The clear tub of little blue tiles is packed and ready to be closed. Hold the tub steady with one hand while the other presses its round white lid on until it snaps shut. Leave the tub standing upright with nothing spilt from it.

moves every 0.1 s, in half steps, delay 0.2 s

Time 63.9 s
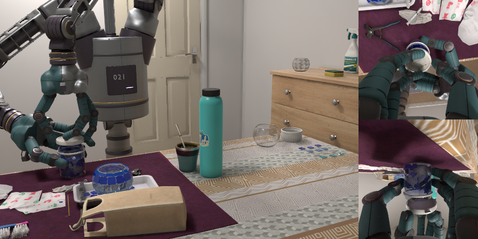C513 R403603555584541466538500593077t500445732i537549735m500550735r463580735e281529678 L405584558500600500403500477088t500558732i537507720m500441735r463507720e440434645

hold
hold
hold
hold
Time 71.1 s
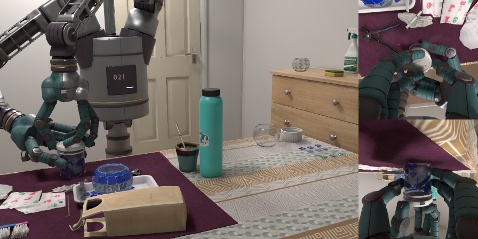C513 R403603555584541466538500593077t500445732i537549735m500550735r463580735e281530678 L405589554499600500403499476088t500557732i537507719m500440735r463508718e440442643

hold
hold
hold
hold
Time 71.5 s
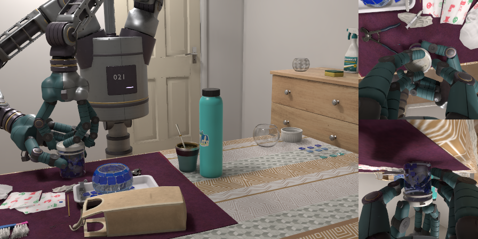C513 R403603555584541466538500593077t500445732i537549735m500550735r463580735e281530678 L405589554499600500403499476088t500557732i537507719m500440735r463508718e440442643

hold
hold
hold
hold
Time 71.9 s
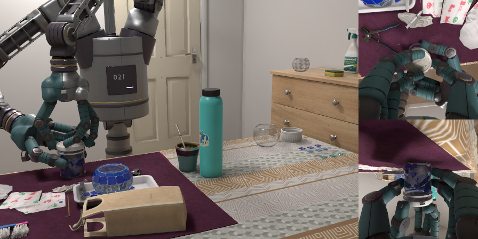C513 R403603555584541466538500593077t500445732i537549735m500550735r463580735e281530678 L405589554499600500403499476088t500557732i537507719m500440735r463508718e440442643

hold
hold
hold
hold
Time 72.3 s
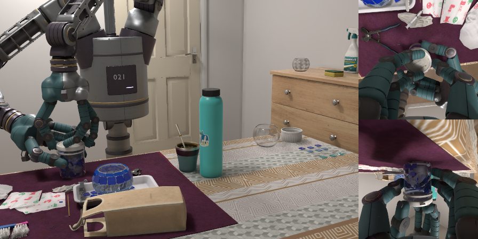C513 R403603555584541466538500593077t500445732i537549735m500550735r463580735e281530678 L405589554499600500403499476088t500557732i537507719m500440735r463508718e440442643

hold
hold
hold
hold
